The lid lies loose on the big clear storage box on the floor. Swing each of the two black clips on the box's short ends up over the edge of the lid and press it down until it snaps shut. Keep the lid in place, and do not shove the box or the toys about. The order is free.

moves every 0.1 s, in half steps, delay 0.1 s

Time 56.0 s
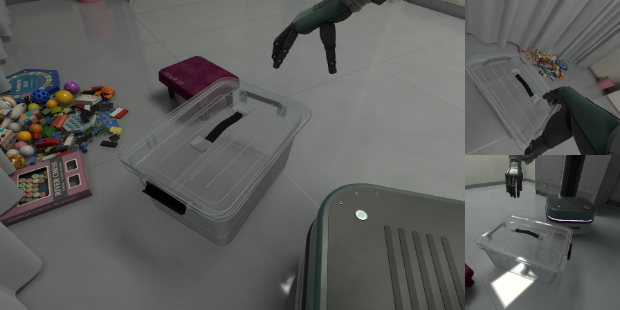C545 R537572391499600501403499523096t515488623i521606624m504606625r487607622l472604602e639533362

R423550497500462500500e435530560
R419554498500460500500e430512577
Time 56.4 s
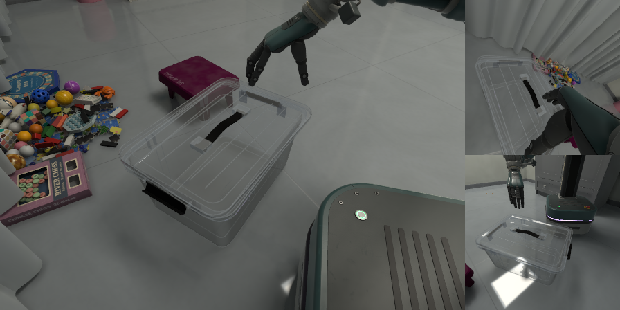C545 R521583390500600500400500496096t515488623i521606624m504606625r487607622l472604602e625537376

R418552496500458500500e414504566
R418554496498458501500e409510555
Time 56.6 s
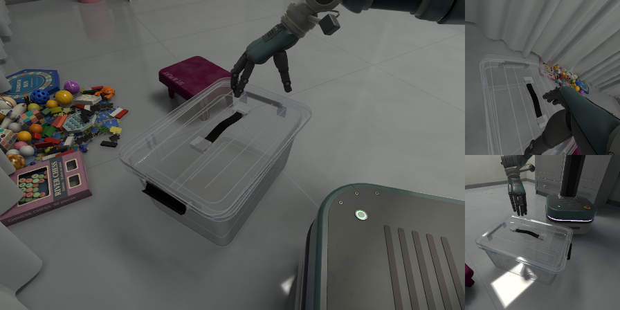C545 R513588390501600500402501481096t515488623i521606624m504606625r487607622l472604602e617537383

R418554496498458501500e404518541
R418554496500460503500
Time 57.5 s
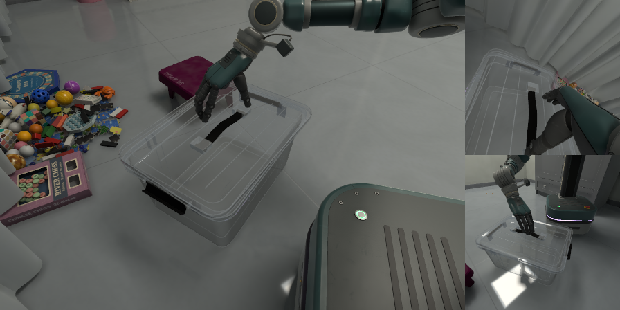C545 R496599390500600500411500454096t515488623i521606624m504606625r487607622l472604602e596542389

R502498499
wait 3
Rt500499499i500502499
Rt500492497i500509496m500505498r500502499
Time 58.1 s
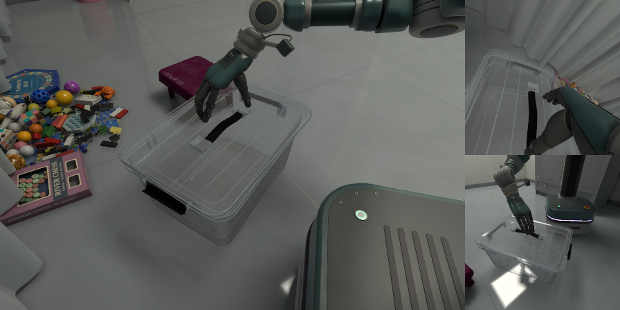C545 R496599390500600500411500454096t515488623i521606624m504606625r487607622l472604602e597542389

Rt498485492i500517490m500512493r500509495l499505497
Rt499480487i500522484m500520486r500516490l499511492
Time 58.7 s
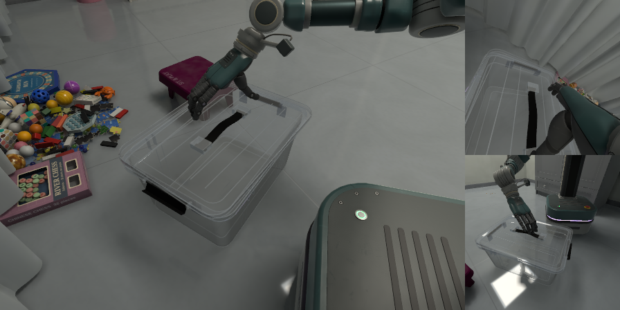C545 R496599390500600500411500454096t514464607i521629608m504628610r487627608l471621589e597542389

Rm500503498l499504496
R491512492
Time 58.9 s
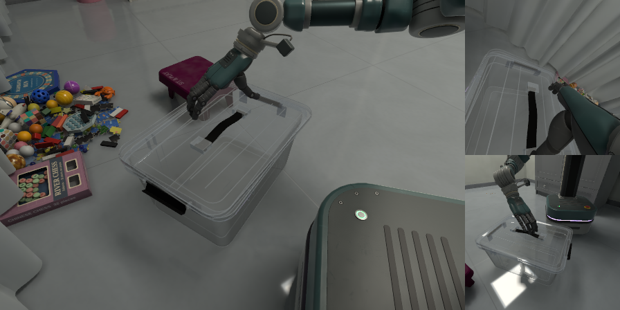C545 R496599390500600500411500454096t515464606i521630607m504630609r487630605l470622587e597542389

R479534481502502499500l499503496
R477548479
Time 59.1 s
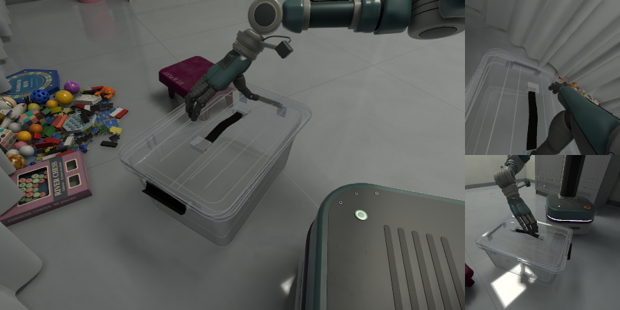C545 R494602388500600501411500455096t515464606i521630607m504631608r487631605l469624584e594544388

R489548488l500501499
R498538497
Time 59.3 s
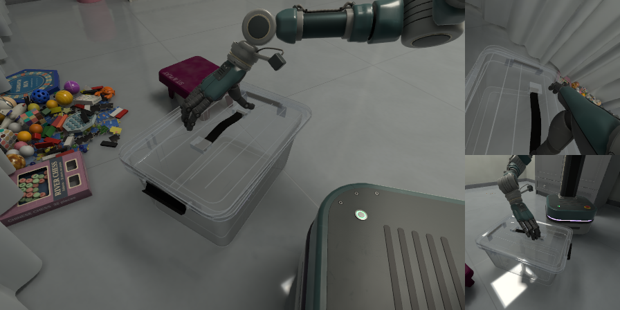C545 R493607387501600501411501455096t515464606i521630607m504631608r487631605l469625583e592547386

R502528499
R500516500501494502500
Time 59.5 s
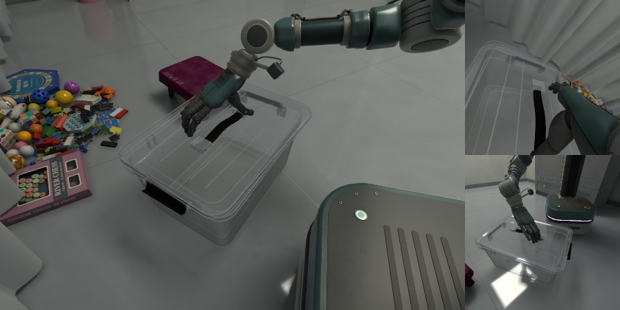C545 R493610387501600501411501455096t515464606i521630607m504631608r487631605l469625583e592548385

R500506500500486500500
R499500498500482500500
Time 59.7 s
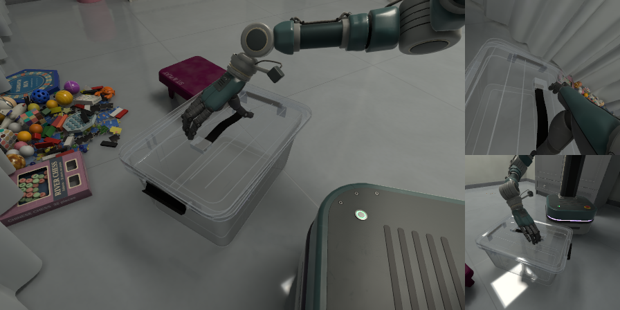C545 R493611387500600501413501451096t515464606i521630607m504631608r487631605l469625583e591548385

R502498499500484500500
R502500499500488500500
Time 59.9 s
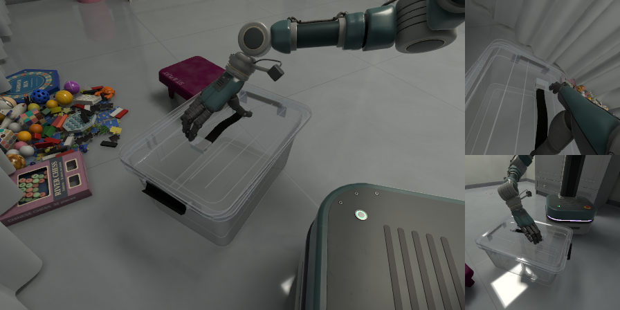C545 R493611387500600501416501446096t516463606i521630607m504631608r487631605l469625583e590547386

R500502500500490500500
R499510498
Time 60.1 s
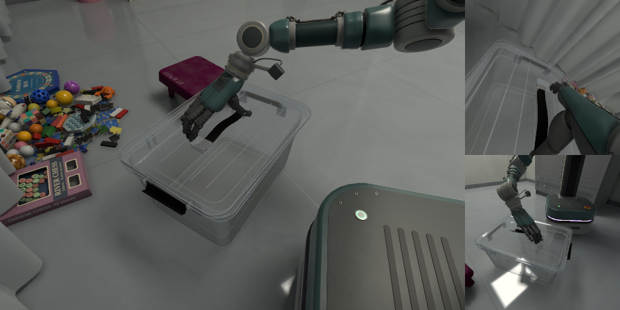C545 R493611387501600501417501444096t517463606i520630607m504631608r487631605l469625583e589547386

R500520497502500499500t497500500i502499500
R502528499
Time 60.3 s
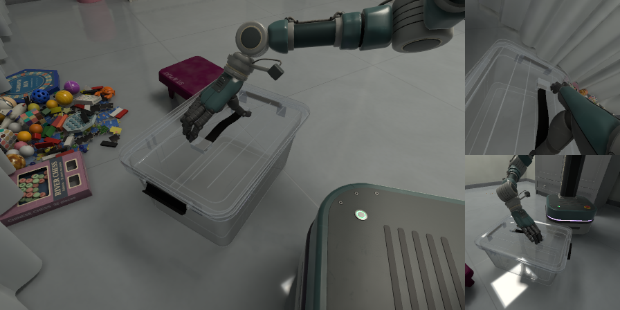C545 R493613387501600501418502443096t516463606i521630607m504631608r487631605l469625583e588548386

R500528500502502499500t499500500
R502526499502502499500
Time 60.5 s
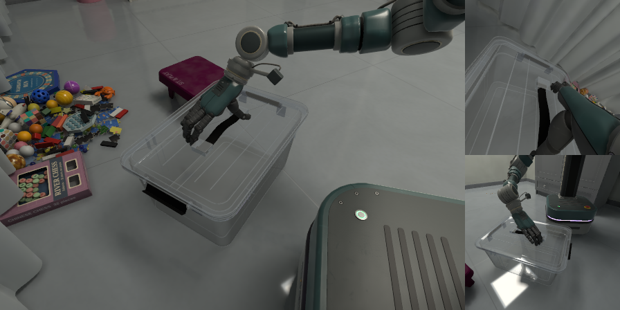C545 R492615387500600501417501444096t516463606i522630607m505634606r487631605l469625583e588549385

Rm499496503
Rm499495504
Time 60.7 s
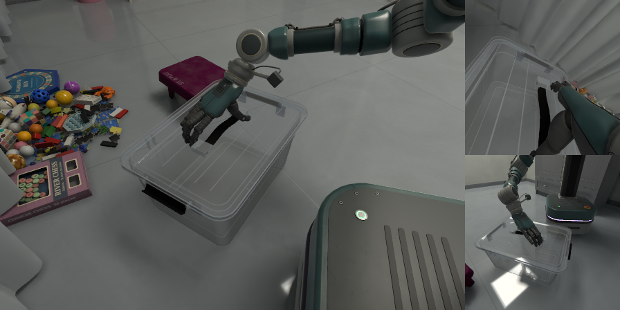C545 R492615387499600501417500445096t515463605i522630606m505634605r487631605l469625583e588549384

Rt499501501m499494505
R506516498i499499501m499493505
hold
Rm499492506
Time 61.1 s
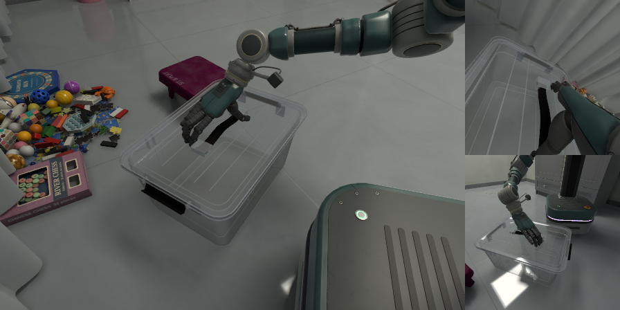C545 R492615387499600501417500444096t514463605i521630607m504634606r487631605l469625583e588549384

Rt500501501m499491506
Rm500491507
Rt501502502i500499501m500490507
Rm500489507
Ri501499501
Rm500488507
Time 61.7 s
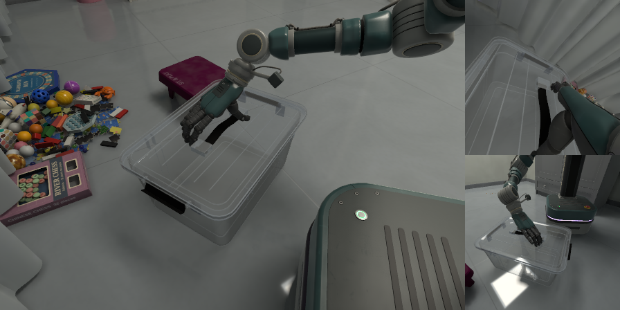C545 R492615387498600501417499444096t515463605i521629607m504633607r487631605l469625583e589549384

hold
Rm500487507
Rm500487507
Rt501502503m500486507
hold
Rt500503503i500500499m500486507
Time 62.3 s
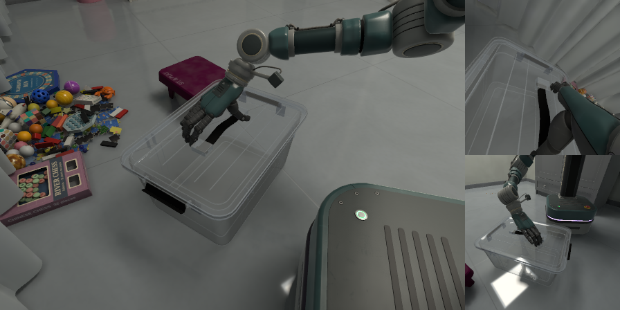C545 R492615387498600501417499444096t515463606i521629608m504632607r487631605l469625583e589549384

hold
Rm500486507
hold
Ri500501500
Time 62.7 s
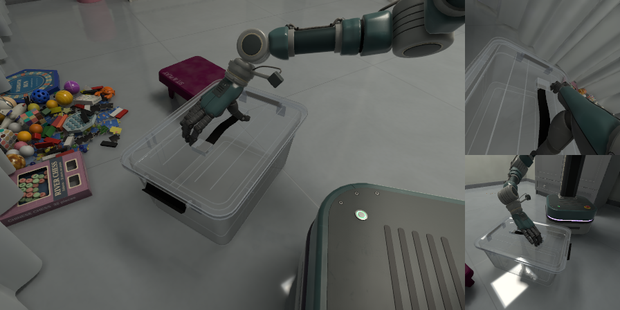C545 R492615387498600501417499444096t515463606i521629607m504631607r487631605l469625583e589549384

Rm501486508
hold
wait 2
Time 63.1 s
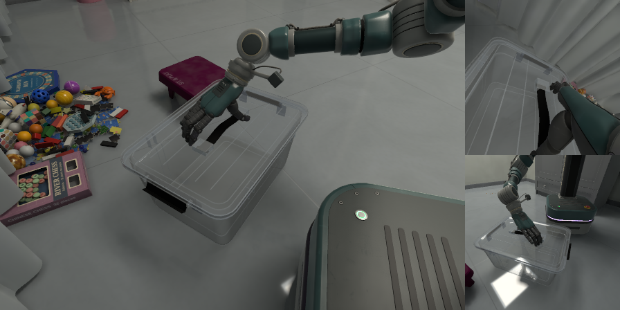C545 R492615387497600501417498445096t515463606i521630607m504629608r487631605l469625583e589549384

hold
Rt500503503m500488507
hold
Rm500489507
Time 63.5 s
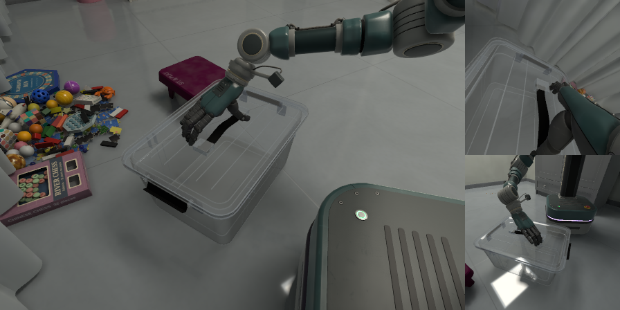C545 R492615387497600501417498445096t515463606i521630607m504629609r487631605l469625583e589549384

hold
Rm500490506
Rt499504502m500491506
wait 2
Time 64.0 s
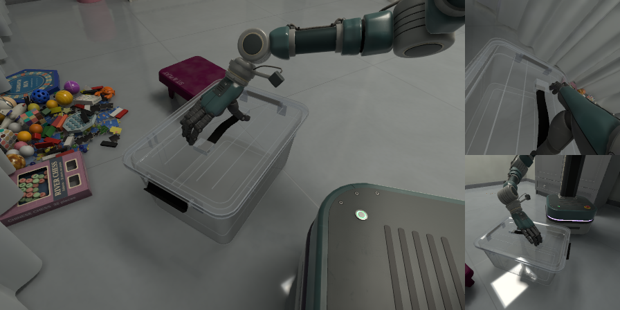C545 R492615387497600501417498445096t515464606i521630607m504628609r487631605l469625583e589549384

Rm500492505
Rm499493505
Rt500503503
Rm499494505
Rt500502502
Rm500495504
R504512495
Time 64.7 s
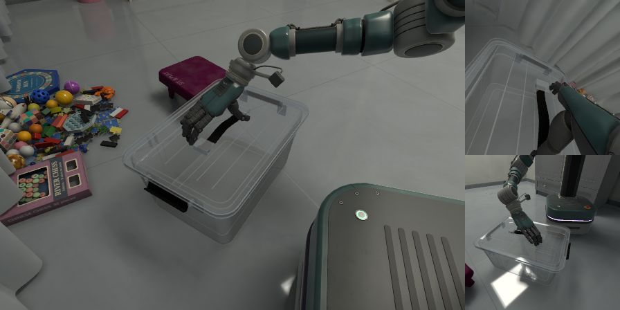C545 R492615387497600501417498445096t515464606i521630607m504628609r487631605l469625583e589549384

R500496490503502490500m500496504
R493472483503506490500
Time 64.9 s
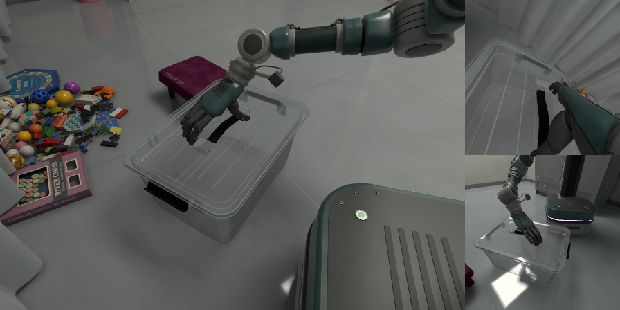C545 R492615387498600501417498445096t515464607i521630607m504628610r487631605l469625583e589549385

R485446476502508493500t501500500m501499502
R479440451508508494500t500498499m500503498
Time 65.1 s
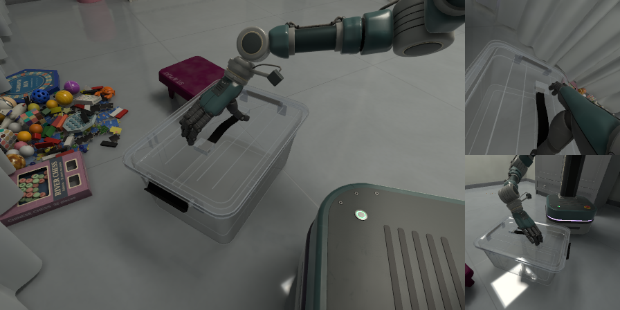C545 R491612385500600501415501447096t515466608i521630607m504625613r487631605l469625583e589548386

R480462413517504490500m500505496
R485482382524500485500e465530473
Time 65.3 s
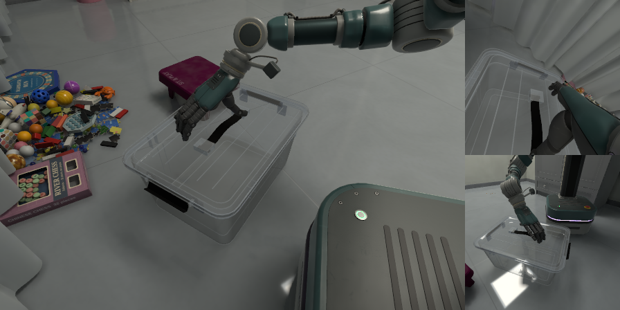C545 R489606379502600504414504449096t515465607i521630607m504627612r487631605l469625583e587548386

R486488374525498484500m500503497e453542460
R486488376526498485500e442548451
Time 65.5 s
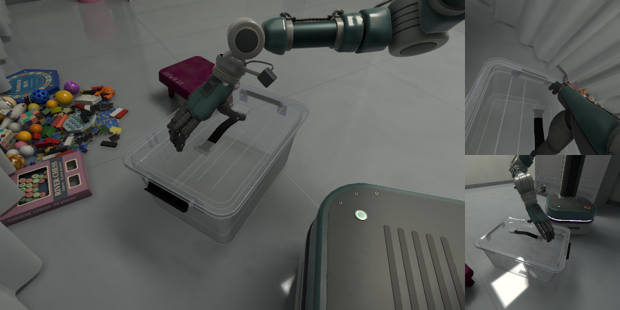C545 R488604367508599513415514450096t515464607i521630607m504629609r487631605l469625583e583552382

R484490377526498485500e430546442
R486490376526498485500e423544433
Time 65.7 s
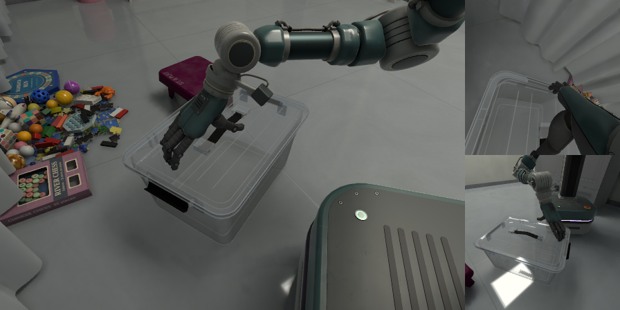C545 R486603355513597522416523451096t515464607i521630607m504630608r487631605l469625583e576557376

R486490376525498484500
R489492408520500487500
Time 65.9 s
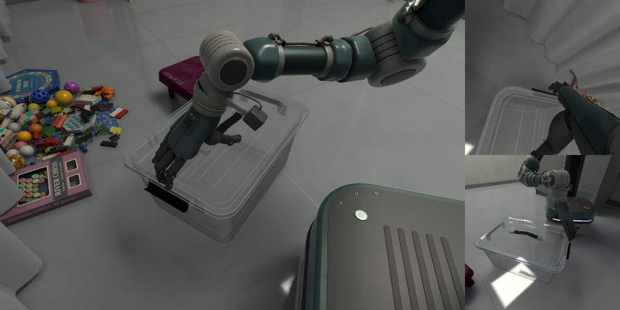C545 R485602343519593531418532453096t515464607i521630607m504631608r487631605l469625583e567562369

R494494455
hold
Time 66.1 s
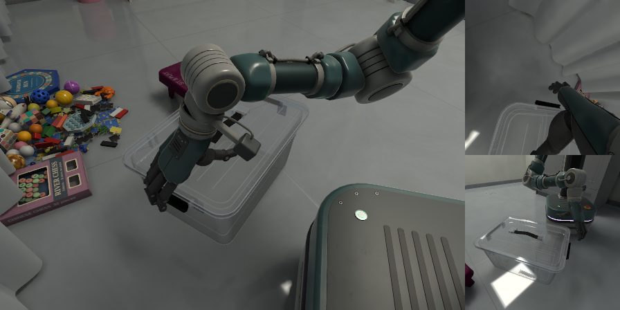C545 R484602334522590537419538456096t515464607i521630607m504631608r487631605l469625583e563563365

hold
hold
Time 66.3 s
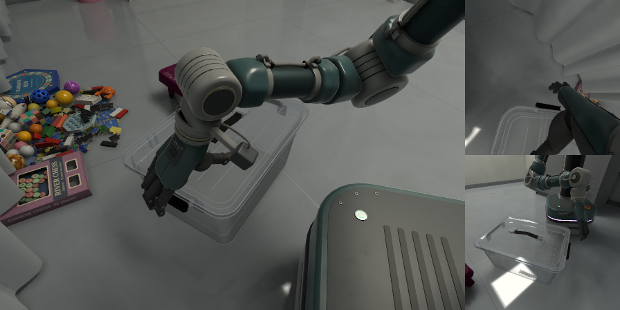C545 R484601334523590537419539456096t515464607i521630607m504631608r487631605l469625583e563563365

hold
Rt501500500
Rt520509506i501502499m500502501
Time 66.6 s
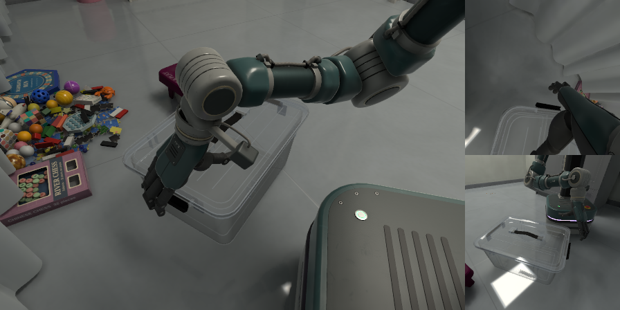C545 R484602334523590537419538456096t515464607i521630607m504631608r487631605l469625583e563563365

R502500499t550542509i503505497m500508501r499503499l499500500
Rt565576496i504508495m500513500r498505499l497499501
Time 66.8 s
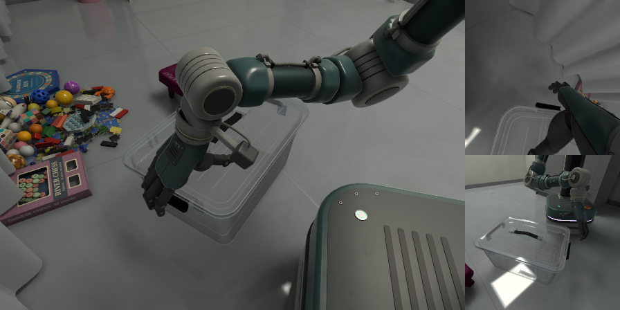C545 R484602334523590537419538455096t536475613i522632606m504634608r487632604l469625583e563563365

Rt546600474i504509493m501517495r496511495l493498502
Rt502600459m501513494r496510494l492499501
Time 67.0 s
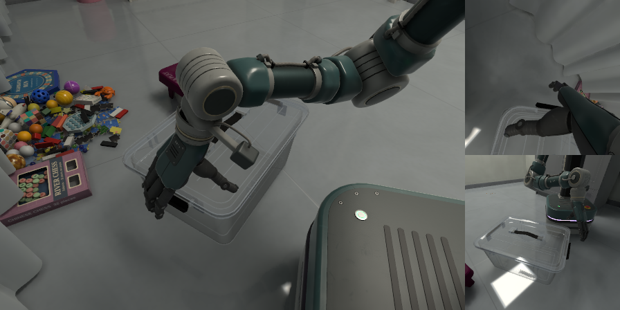C545 R484602334523590537419538455093t584534606i525638602m504645607r485637603l466623586e563563365

R500500500t474570468i502504496l494499500
Rt476533485l497499500
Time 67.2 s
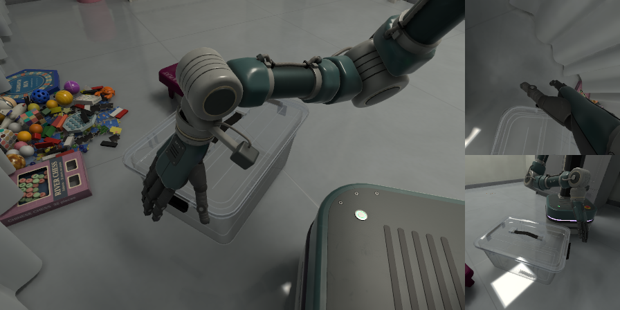C545 R484602334523590537419538455039t574592576i526641599m505652603r483643598l461622586e563563365

Rt486509499i500491507m500496504r500500501l499499501
Rt498499502i498468515m500477515r501488510l500495504
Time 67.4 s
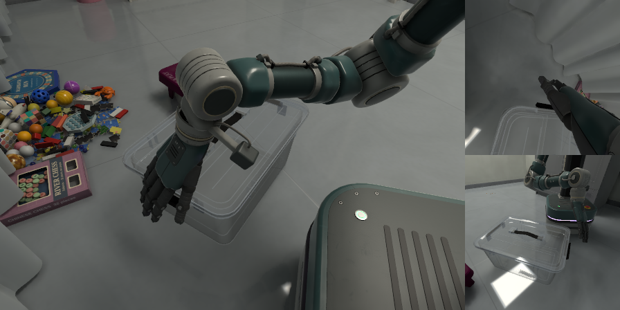C545 R484602334523590537419538455030t562601574i527640600m505651603r483644598l461621587e563563365

Rt501496504i497453509m500454515r503464516l503480512
Rt504495504i497454499m500446504r503448509l506460510
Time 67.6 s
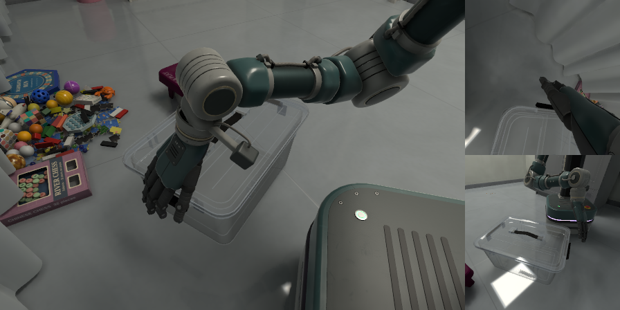C545 R484602334523590537419538455005t562600576i525611612m505628617r484629609l462614593e563563365

Ri498472495m500460496r503450497l506458501
Rt502498501m500480496l504469493
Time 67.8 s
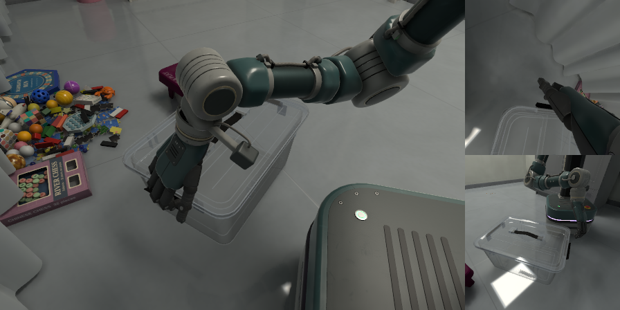C545 R484602334523590537419538455000t565597579i523586607m505594614r486591611l466583599e563563365

Rt500499501i500494498m500490497
Ri500497498r500496498l501495496
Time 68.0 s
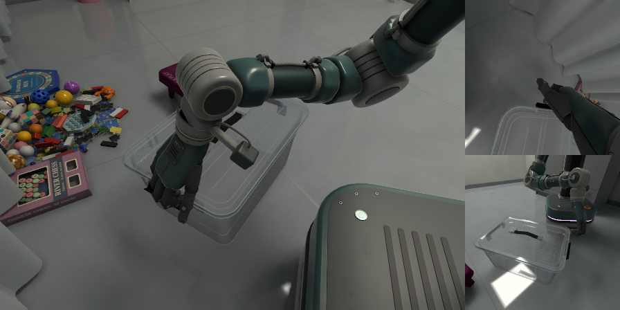C545 R484602334523590537419538455000t565596579i523582607m505587613r487580606l468570593e563563365

R499506496
R495528476
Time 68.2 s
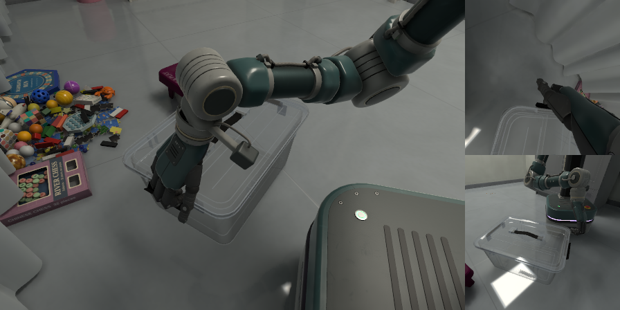C545 R484602334523590537419538455000t565596580i523580605m505584612r487578605l468569591e563563365

R490552460
R487576460
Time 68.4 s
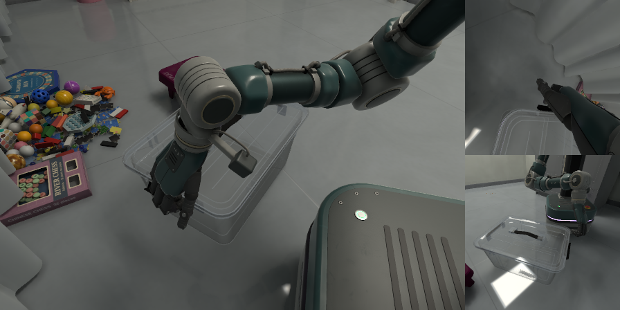C545 R483607330523590537419539455000t565596580i523580605m505584611r487578605l469569591e562564361

R486588471
R491586482
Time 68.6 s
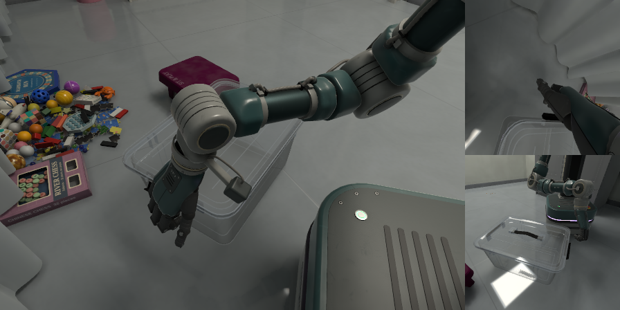C545 R481616327523590537419539456000t565596580i523580605m505584611r487578605l469569591e562566358

R496576491
R500564497
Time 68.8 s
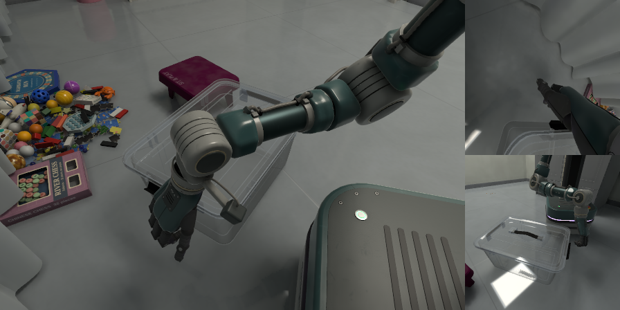C545 R481624326523590537419539456000t565596580i523580605m505584611r487578605l469569591e562567356

R505552506
R510534517
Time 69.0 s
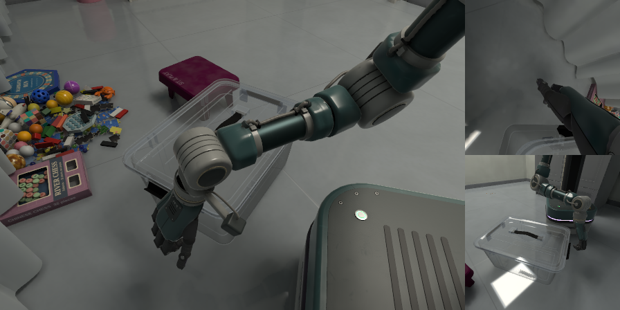C545 R481630326523590537419539455000t565596580i523580605m505584611r487578605l469569591e562567355

R516520525
R517508527
